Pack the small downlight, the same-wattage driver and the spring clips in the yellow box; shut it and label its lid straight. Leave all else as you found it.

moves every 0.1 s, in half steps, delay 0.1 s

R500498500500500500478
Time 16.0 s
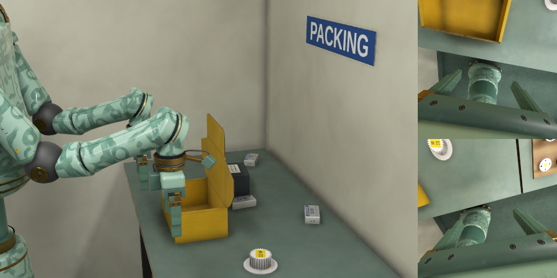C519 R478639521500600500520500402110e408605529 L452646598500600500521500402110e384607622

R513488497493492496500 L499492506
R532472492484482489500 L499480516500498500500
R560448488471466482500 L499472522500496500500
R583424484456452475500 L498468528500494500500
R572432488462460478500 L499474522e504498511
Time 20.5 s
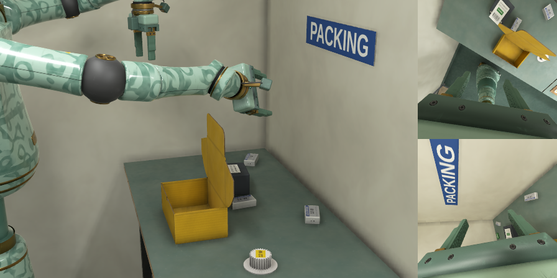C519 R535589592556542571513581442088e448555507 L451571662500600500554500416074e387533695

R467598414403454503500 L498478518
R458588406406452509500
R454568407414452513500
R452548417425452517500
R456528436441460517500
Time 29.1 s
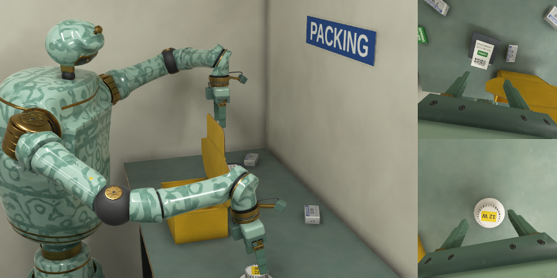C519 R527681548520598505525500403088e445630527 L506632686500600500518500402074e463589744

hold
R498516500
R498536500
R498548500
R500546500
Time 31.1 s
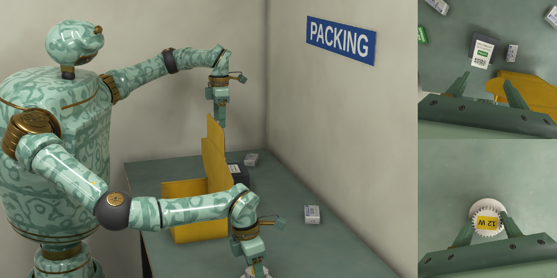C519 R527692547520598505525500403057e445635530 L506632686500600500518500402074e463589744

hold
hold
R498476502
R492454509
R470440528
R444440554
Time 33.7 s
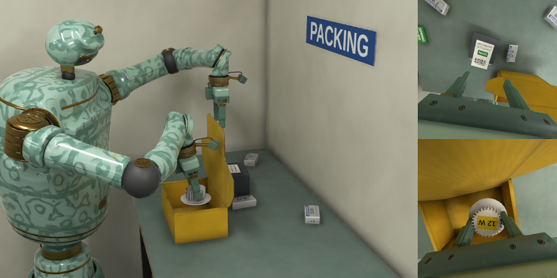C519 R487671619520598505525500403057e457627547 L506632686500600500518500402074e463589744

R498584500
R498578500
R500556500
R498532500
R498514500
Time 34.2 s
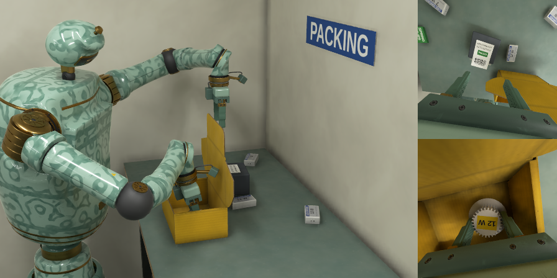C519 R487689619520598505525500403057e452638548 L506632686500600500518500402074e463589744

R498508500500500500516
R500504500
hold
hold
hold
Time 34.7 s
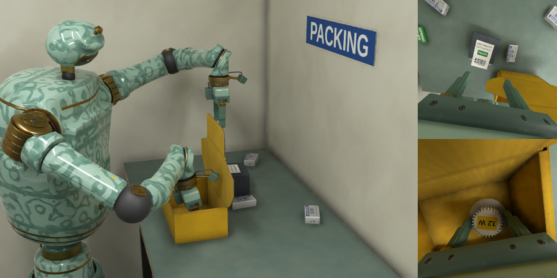C519 R487691619520598505525500403073e451640548 L506632686500600500518500402074e463589744

hold
R500464500 L521528488
R500430500500498500500 L544562476500498500500
R500408498498490502500 L561590463500494500500
R499400494495478503463 L567604454500492500500
R502392480493458503500e517432485 L563612441500490500500
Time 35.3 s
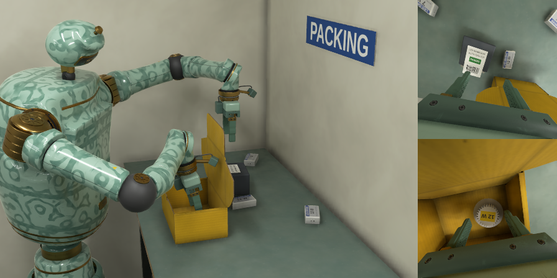C519 R487677619519598505530499404071e455632547 L516646680499600500521500402074e469594739

R506392462489442504500e509436475 L553614433500488498500
R511398439489432506500e499440463 L536616426500486498500
R516406424488428508500e493446456 L519616426498486498500
R523412419490426508500e488454457 L508604442498488498500
R531418421491424506500e490460467 L499584463
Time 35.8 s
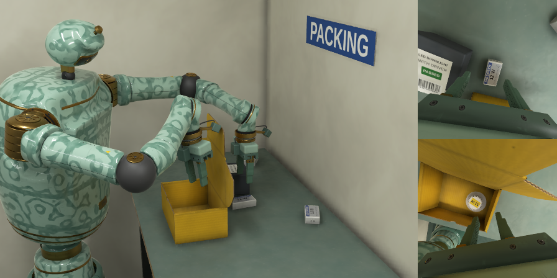C519 R490651606512599505575494434036e456616539 L526676663499600500531500405074e481608721

R540424433493424507500e497464485 L498548481
R551436449493426507500 L497518493498498498500
R565454472494426507500e516470532
R575472491497428505500e524468552
R569492504497440504500e525478558
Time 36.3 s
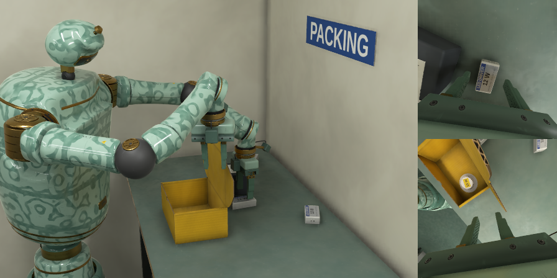C519 R503635592502600505600498496036e457607538 L526685660500600499534500406074e482614716

R553506509498454502500e518488551
R529508508498474500500
R509504504500490500500
hold
hold
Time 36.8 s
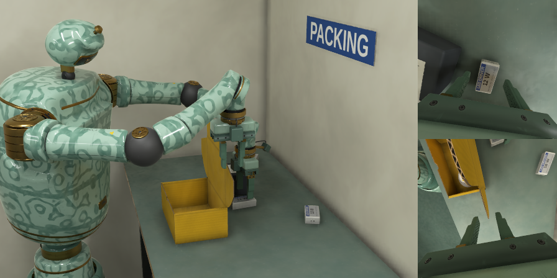C519 R513635594498600505597501525036e460604548 L526685659500600499534499406074e482614716

hold
hold
hold
L498496500
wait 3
L500514500500502500500
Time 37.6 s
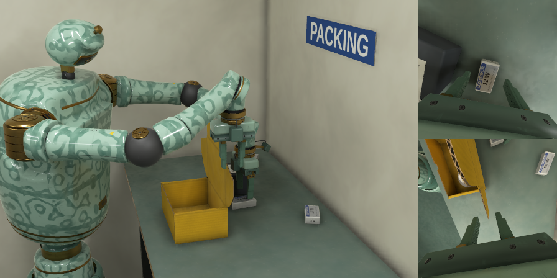C519 R513635594499600504597500525036e460604548 L526684659500600499534500406074e482614716

L498532500
L498542500
L498540500
L498528500
L498514498
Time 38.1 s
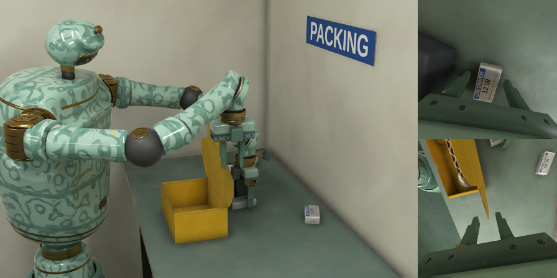C519 R513635594499600504597500525036e460604548 L526693659499600499533500406074e482618715

hold
hold
L500500502500500500465
hold
hold
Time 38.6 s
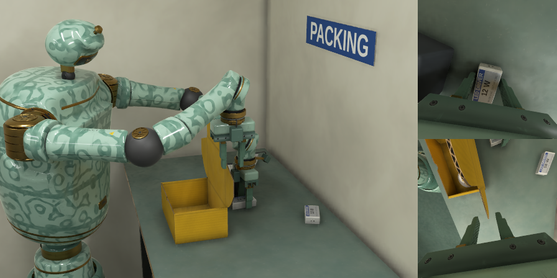C519 R513635594499600504597500525036e460604548 L526694659499600499533500406043e482620714

hold
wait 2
L500460502
L501420504
L508384512
R498498500 L510370522
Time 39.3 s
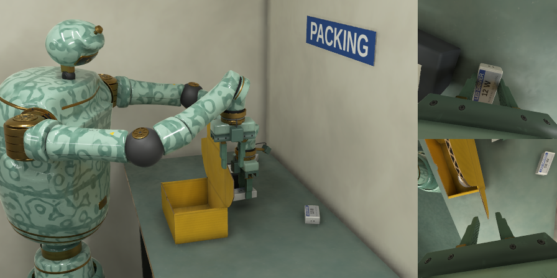C519 R513635594499600504597500525036e460604548 L526684660500600499533499406043e482616716

L504362531
L492364539502502500500
L471368543
L452372543
L429384538500502502500
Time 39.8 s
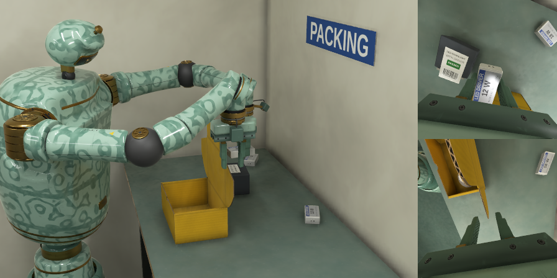C519 R513635594498600505597500525036e460604548 L522646671501600500532500405043e476594728

L408398530
L388416518500504502500
L379436502
L373464480502504502500
L377494461
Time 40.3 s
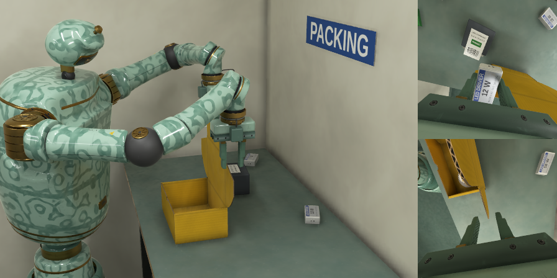C519 R513635594498600504597500525036e460604548 L494627673501600500529499404043e465583740

L394528439501504504500
L416556423499504504500
L444582413
L468598408498502502500
L490608410498502500500
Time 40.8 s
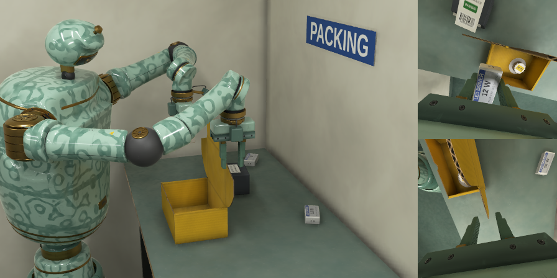C519 R513635594499600504597500525036e460604548 L476643654500600501527501404043e475584727

L507610418498504500500
L513598437
L512582460
L506548479
hold
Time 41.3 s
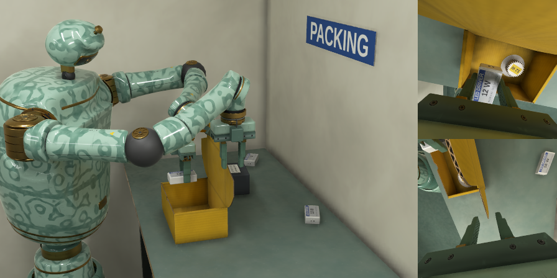C519 R513635594499600504597500525036e460604548 L478665641499600500525501403043e483596713

hold
hold
L500528500500502500500
L502558500e503548496
L502576500e503560496
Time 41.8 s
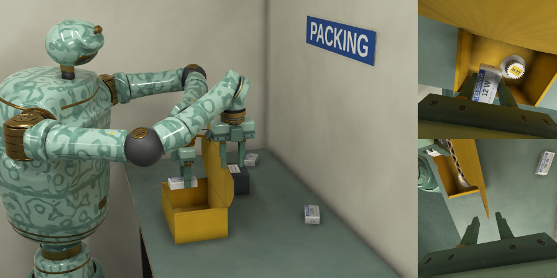C519 R513635594499600504597500525036e460604548 L478669640500600500524500403043e484599712

L500578500e501558496
L498578502e497560495
L498576502e495554495
L498556500e497538495
L500532500e498520500
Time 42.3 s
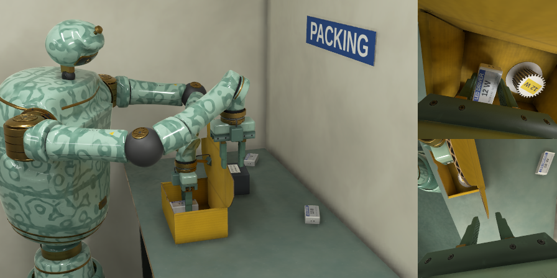C519 R513635594499600504597500525036e460604548 L479690640499600500524500403043e484614710

L500514500e498512500
L500506502500500500516
L498504502
hold
hold
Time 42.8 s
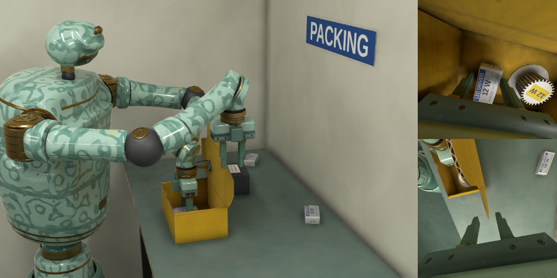C519 R513635594499600504597500525036e460604548 L479693640499600500524500403059e483618710

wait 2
R488498469498512498500 L500462500
R476496436498528498500 L500424498
R463494401500542498500 L498390498
R458494387502550500500 L498376498
R460496396500546500500 L500386500
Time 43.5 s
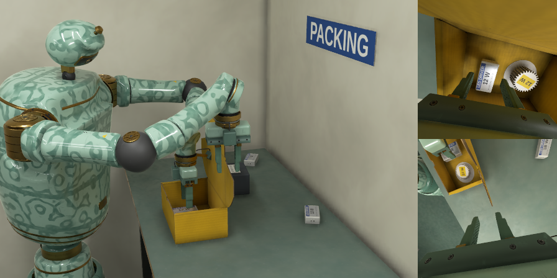C519 R508635579501600504600499503036e453603530 L479677640500600499524499403059e484604712

R470498418500534500500 L500412500
R483500456500518502500 L500452502
R493498484500508502500 L498482500
hold
hold
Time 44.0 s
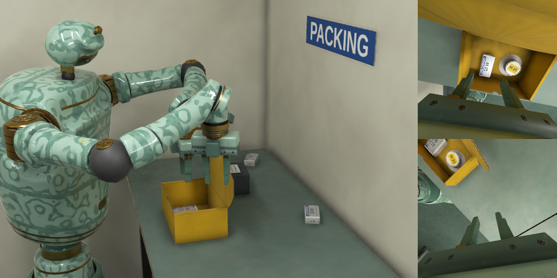C519 R503634565502600504598499482036e446601521 L479661640500600500524500403059e483595712

B500500501
B499496508
B497489523
R498500500 B495481539
L498498500 B494474553
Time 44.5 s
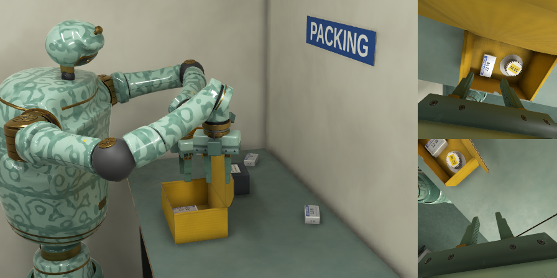C519 R504634568501600504599499486036e451601522 L477662642499600500529500404059e477595714

B494469563
B493466570
B493464572
B493465570
B493469564
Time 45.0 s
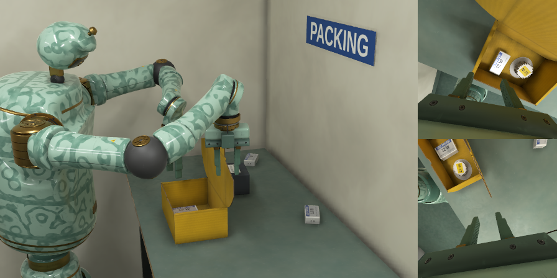C519 R510634583500600504600499509036e470601526 L467661649500600500550500414059e448595719

B494474554
B496481540
B498489523
hold
hold
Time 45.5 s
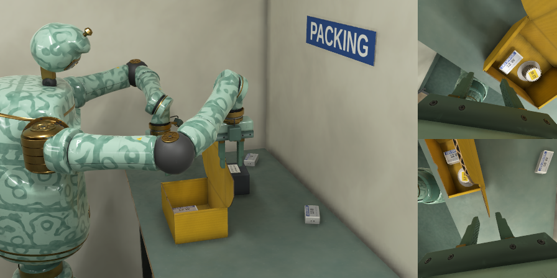C519 R512635593500600504597499524036e479601530 L459661652500600500563500422059e434595719

hold
hold
hold
L508506532502502498509
L516512571503504495500
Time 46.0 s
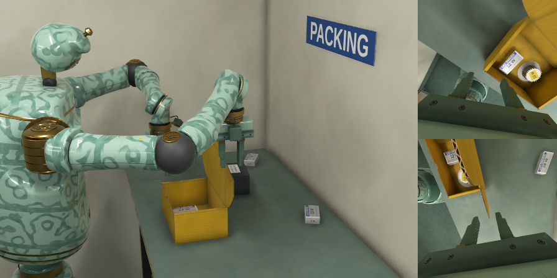C519 R512634593500600504597499524036e479601530 L459661652500600500563500422059e434595719

L526520603504508491500
L531524619506508491500
L536526624508508491500
L540526625508508489500
L539528627508510489500
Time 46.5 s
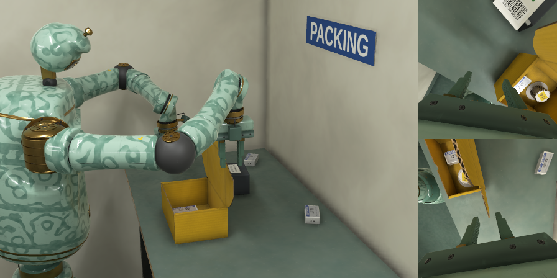C519 R512635593500600504597499524036e479601530 L468667681507600504557499418068e416602735

L541528627508510489500
L544526625510508490500
L546526624510508490500
L546524626508508489500
L546522626508508489500
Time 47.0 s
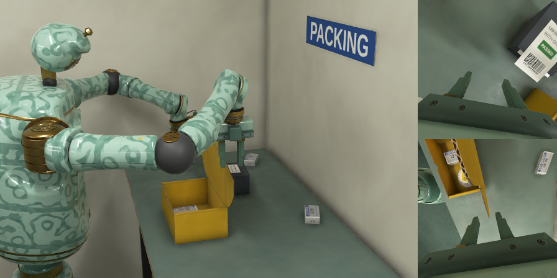C519 R512634593500600504597499524036e479601530 L478674710515598510551501414068e407607739

L548520626510510490500
L548520624511510488500
L550518625511508488500
L550516625510508490500
L551514621510508490500
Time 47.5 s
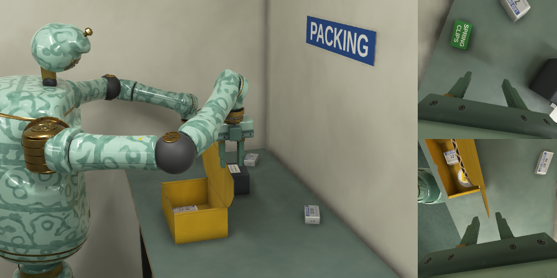C519 R512634594500600504597499524036e479601530 L491680746525596516543504410068e407613738

L548516614510508490500
L539520590508506491500
L527522559506504493500
L515514528505502495500
hold
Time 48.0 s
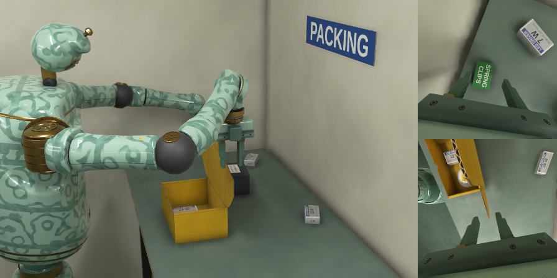C519 R512635594500600504597499524036e479601530 L501686769531593520538507408068e418619732

L502498498
hold
L500500500
L500510502
L497522505500498500500
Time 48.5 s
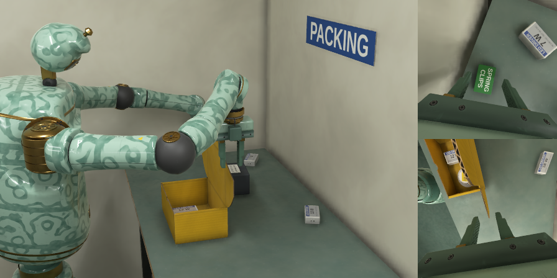C519 R512635594500600504597499524036e479601530 L501686770532592521538507408068e417619732

L495530505
L497530504
L500522502
L500514500
hold
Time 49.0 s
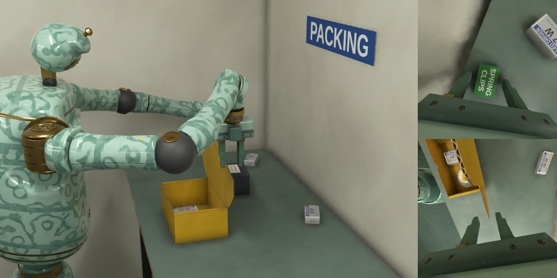C519 R512635594500600504597499524036e479601530 L501693771532593521539507408068e420623729

L498500500
L498498500500500500474
hold
hold
hold
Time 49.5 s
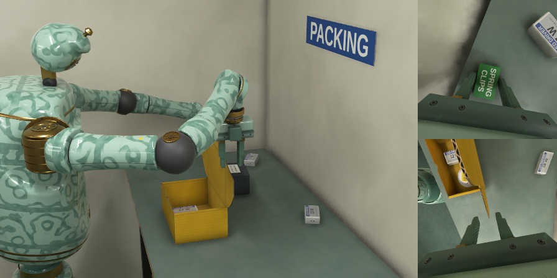C519 R512635594500600504597499524036e479601530 L501693771532593521539507408044e420623729

hold
hold
L498480498
L498462491e484472519
L491458463498502500500
L483466431
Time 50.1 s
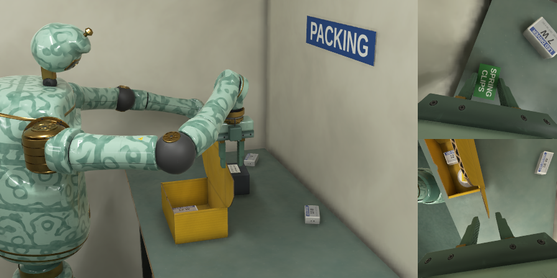C519 R512635594500600504597499524036e479601530 L500688768532593520539507408044e416619733

L473472403498504500500
L462474386498504500500
L457472379498504500500
L456472377496504499500
L456470377496506499500
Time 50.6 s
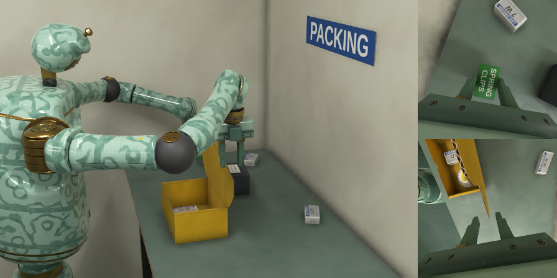C519 R512635593500600504597499524036e479601530 L491681739533592518536506407044e402613741

L456468377
L460466377498504502500e500482502
L464466378496506501500e513482497
L468466377496506501500e526488491
L471468374496506501500e540488486
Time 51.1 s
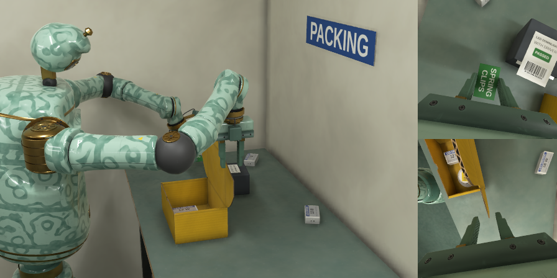C519 R512634593500600504597499524036e479601530 L481673711534593515532504405044e401610741

L477466373498506500500
L484466370498504500500
L490470371498504500500
L498474373498506500500
L504478372498506500500
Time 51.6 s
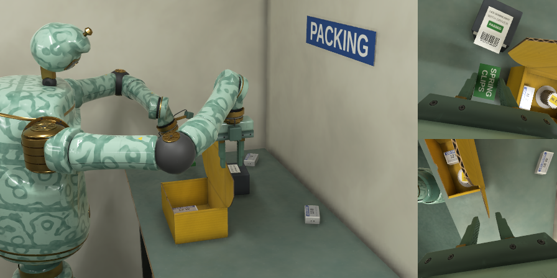C519 R512635593500600504597499524036e479601530 L477665678536593513528502404044e416606734

L512480370496504499500
L520488371496504499500
L525494380498504500500
L523506407498504500500
L519514437
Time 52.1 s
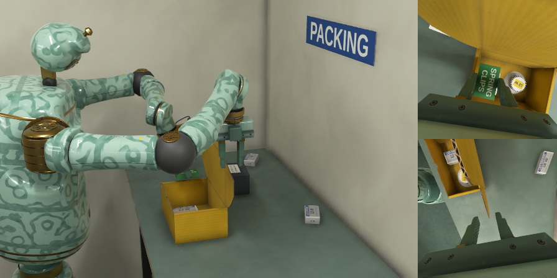C519 R512635593500600504597499524036e479601530 L481662644536593510524501403044e442602709

L510514469
hold
hold
hold
L500520502
